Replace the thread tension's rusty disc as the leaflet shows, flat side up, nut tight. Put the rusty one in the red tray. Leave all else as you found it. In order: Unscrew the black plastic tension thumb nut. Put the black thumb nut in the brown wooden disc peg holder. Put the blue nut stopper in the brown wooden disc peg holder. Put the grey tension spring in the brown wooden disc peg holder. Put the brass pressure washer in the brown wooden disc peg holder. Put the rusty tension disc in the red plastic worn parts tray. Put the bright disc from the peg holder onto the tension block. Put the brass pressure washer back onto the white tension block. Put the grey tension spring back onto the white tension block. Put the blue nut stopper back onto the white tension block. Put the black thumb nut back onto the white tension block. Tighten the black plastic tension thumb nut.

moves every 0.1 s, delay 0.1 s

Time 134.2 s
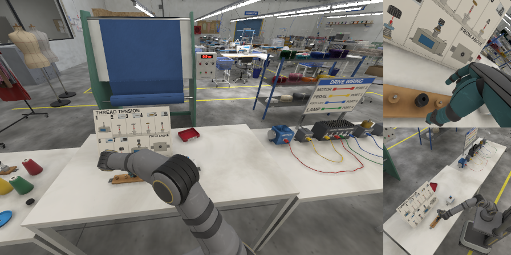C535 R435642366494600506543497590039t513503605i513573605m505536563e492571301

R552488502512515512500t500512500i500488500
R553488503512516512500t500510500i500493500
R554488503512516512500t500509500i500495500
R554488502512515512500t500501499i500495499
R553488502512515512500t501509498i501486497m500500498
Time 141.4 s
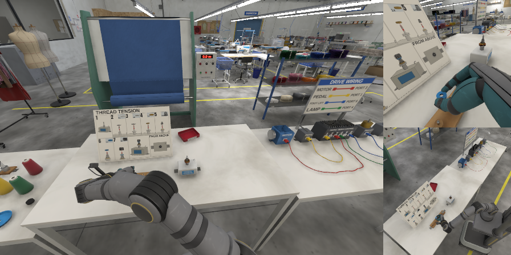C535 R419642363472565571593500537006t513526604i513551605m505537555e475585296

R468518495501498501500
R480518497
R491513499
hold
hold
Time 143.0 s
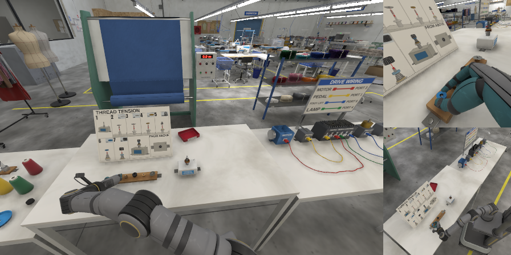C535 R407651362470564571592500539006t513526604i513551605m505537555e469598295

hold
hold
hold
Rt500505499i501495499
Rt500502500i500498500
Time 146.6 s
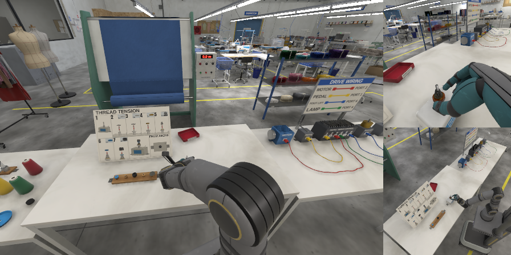C535 R495632372472565571593501537015t512520604i513559606m505537562e520553280

R502514515
R498514513
R498509509
hold
R500501502
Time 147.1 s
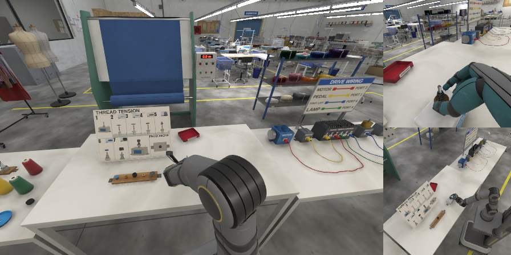C535 R495637376472565571593500537015t512520604i513559606m505537562e516554285

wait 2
Rt500505500i500493500
hold
Rt500505500i500493499
Rt500504500i500493499
Rt500504500i500494500
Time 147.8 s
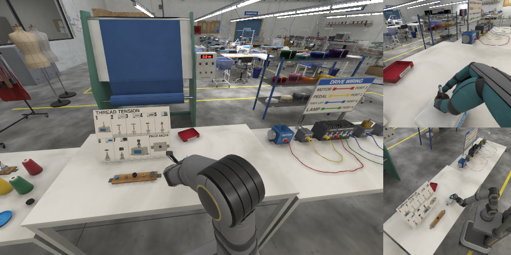C535 R495637376472565571593501537008t513525605i513553606m505537562e516554285

Rt500501500i500498500
Rt501505498i501495498m500499499
Rt500507498i501494497m500500497
R500498501t500509498i501492498
R500495501i501492498m500500497
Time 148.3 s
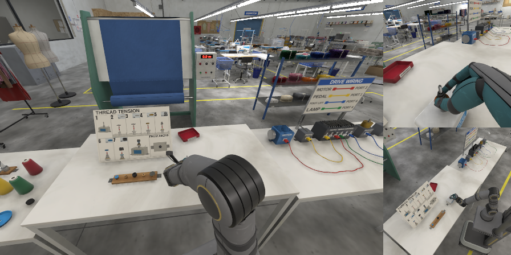C535 R495637376472565571593501537005t513526604i513551605m505537561e516554285

R500490500m500500497
R500486500t501507498
R500484500
R500483501m500500498
R501483501
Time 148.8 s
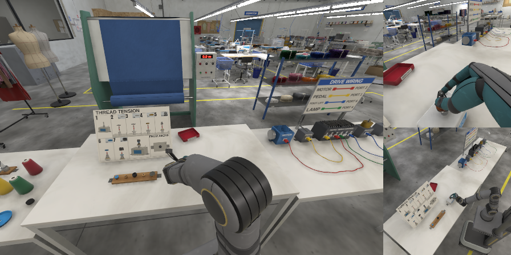C535 R495632376472565571593501537004t513527605i513551606m505537557e518553282

R501483501
R496483500500501500500
R487485498
R473491496
R459500493
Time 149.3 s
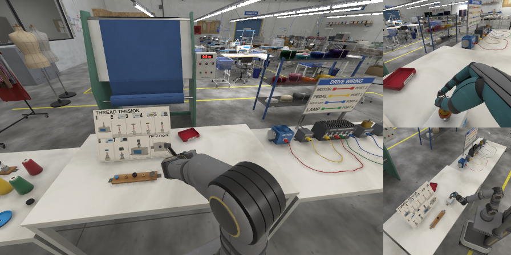C535 R494626376472565571593501536004t513527605i513550606m505537555e520553280

R447509491
R440514490500501500500
R437517489
R436518489
R436518489
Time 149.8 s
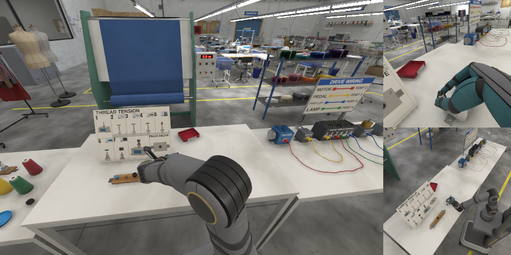C535 R473629373473565571594500535004t513527605i513550606m505537555e510556286

R435518488500500500500
R435517488
R436517488
R436517489500501501500
R437517489
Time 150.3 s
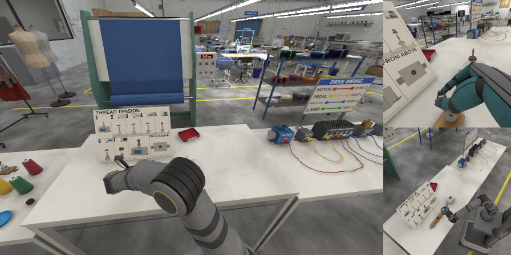C535 R443637367474565571594500534004t513527605i513550606m505537555e489569295

R441518489
R449518490
R461519493
R474519496
R486516498
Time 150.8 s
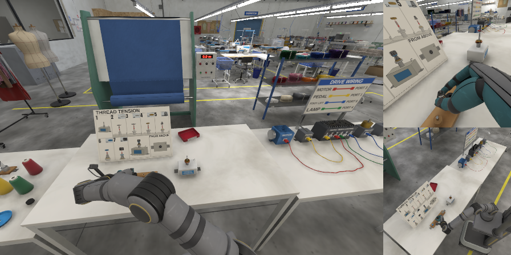C535 R422644363475565571594500533004t513527605i513550606m505537555e477583296

R494510499
hold
hold
R501499501500500500500
R501499501
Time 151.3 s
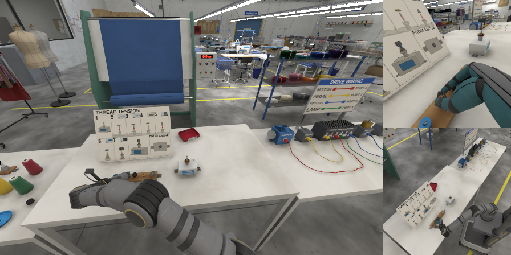C535 R418648363474565572594500533004t513527605i513550606m505537555e474588297

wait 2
R502500500
R503501500
R503502501
R502503501
R501504501
R500504500
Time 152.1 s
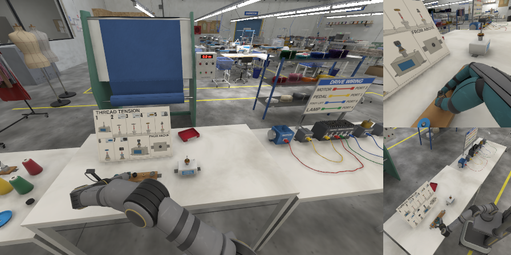C535 R418649363474565572594500533004t513527605i513550606m505537555e474588297

R500505500
R501505500
R501504500
hold
hold
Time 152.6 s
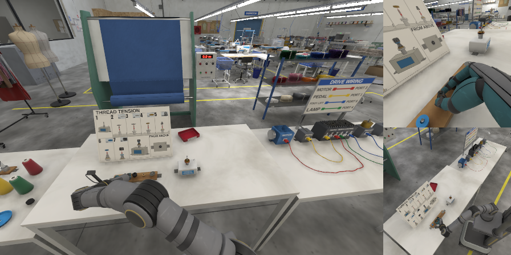C535 R418651363474565572594500533004t513527605i513550606m505537555e473589297

R501500501
hold
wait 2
Rt501505499i501494498m500500499
Rt500502500i500498500
Rt500499500i500501500m500500501
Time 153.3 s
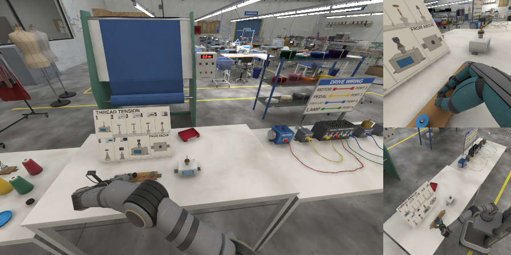C535 R418651363474565572594500533005t513526605i513550606m505537555e473589297

Rt500499500i500501500m500500501
Rt500498500i500502500
Rt500498500i500503500
Rt500495500i500507500m500500501
Rm500500502
Rm500501503
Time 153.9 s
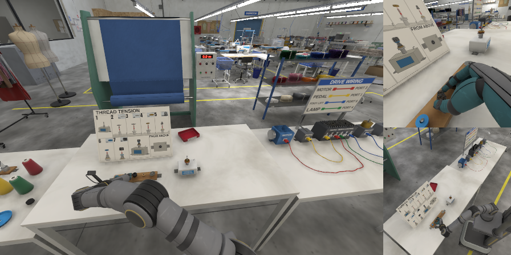C535 R418651363474565572594500533014t512521605i513558606m506537557e473589297

Rm500501503
Rm500500502
Ri500500499m500500502
hold
hold
R501498499m500500501
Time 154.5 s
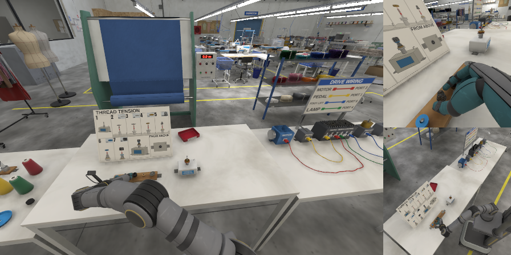C535 R418651363474565572594500533016t512520605i513559605m506538560e473589297

R503492494e501492493
R505485487m500499501
R507480483
R508479483
R506485488m500499501
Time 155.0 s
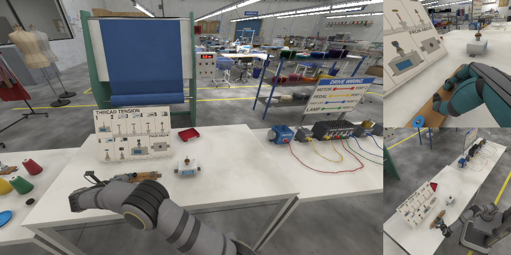C535 R419648359474565572594500534016t512520605i513559605m506537561e475585294

hold
hold
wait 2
Rt500499500i499501501
Rt500493501i499509502
Rt500482501i499519501
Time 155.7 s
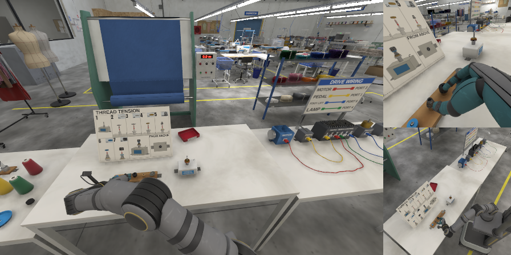C535 R421644356474565572594500533019t512518605i512562606m506536562e476581293

Rt500475499i500525498
Rt501477497i501520497
hold
Rt500493498
hold
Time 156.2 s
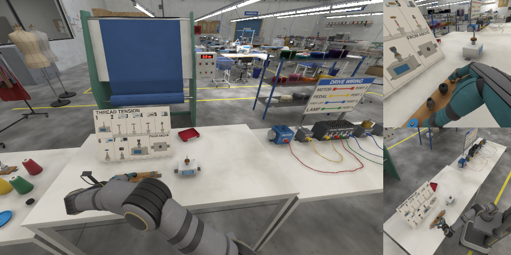C535 R421644356474565572594500533059t513491604i513588604m506536562e476581293

hold
R509497503498498498500t500509500i500495501
R519494506496497496500t500513496i500490498
R533490511492494494500t500516489i500489494
R544488514489492492500t500513488i500488487
R554485517487490491500t501511491i500489489
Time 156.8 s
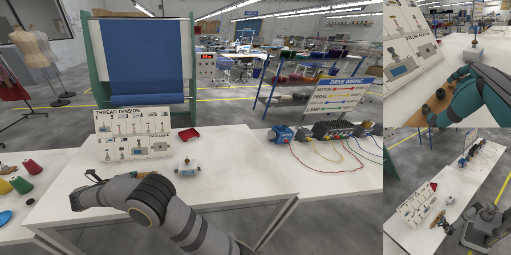C535 R426643358475569568593498537041t513503599i513578602m506536562e480577294

R560483518485488489500t501510496i501490493
R564482519485488489500t501509498i501490498
R565482520484488488500t500505500i500495500
R566482520484488488500t500502500i500495500
R565482520484488488500t500499500i501496500
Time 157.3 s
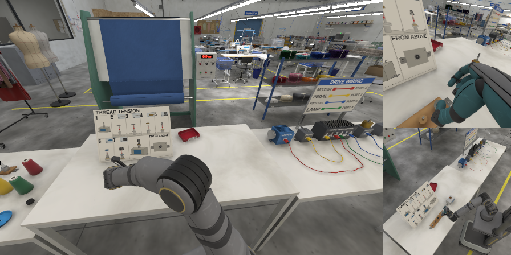C535 R450637365476584548585494552018t514518591i514562592m506536562e499562293

R565482520484487488500t500500499
R565483520484487488500t500503500i500498500
R564483521484487488500t500501500i500498500
R562485520484487488500t501505499i501494498m500500498
R556493518484487488500t500501500i500499500m499500500
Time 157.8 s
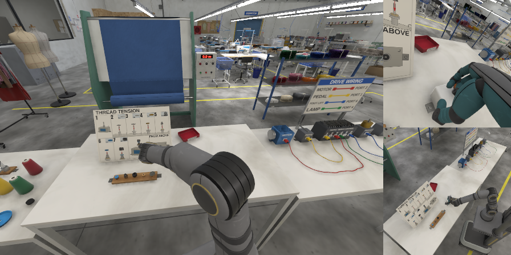C535 R477630372485596524573495568014t514520591i514557592m506536562e514555287

R546503515485488488500t500501500i499502500
R531514511488490490500i499503501m500500501
R516522507491492492500
R507524503494495495500
R502523501
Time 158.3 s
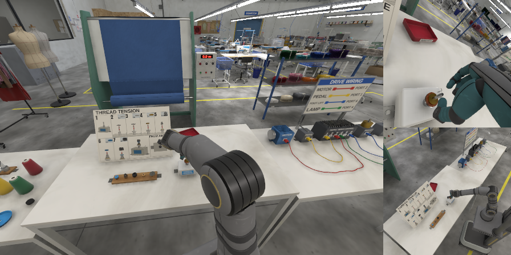C535 R495633377499600502559499580012t514522590i514557592m505536562e517556291

R501521500
R500518500
R500513500
hold
hold
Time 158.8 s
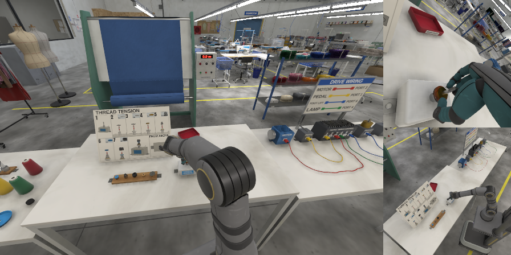C535 R495640377500600500559500581012t514522590i514557592m505536562e516557293

hold
hold
Rt501505500i501495500
hold
Ri501495500
Rt500501500i499500500
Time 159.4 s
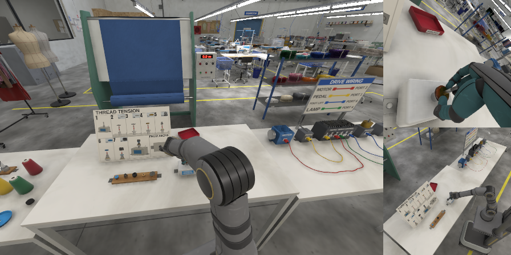C535 R495641377500600500559500581007t515525591i514554592m505536562e516557294

Rt500500499i500497498
Rt500501499i501496498m500500498
Rt500502499i501495498m500500497
hold
Rt500503499m500500497
Rt501504498i501494498
Rt500505498m500500497
Ri501493498
